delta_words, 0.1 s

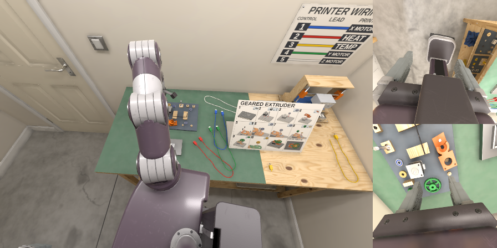R -144 717 564, 0 100 -2, -18 -2 -98, 58. L -466 626 -132, 0 100 0, 18 0 98, 94. Base. Head -79 58. Camera 1698, 0 85 53, 100 0 0

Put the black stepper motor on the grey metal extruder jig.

R right 18 down 16 away 37 tipaway 1 L right 0 tipaway 0 B500500500
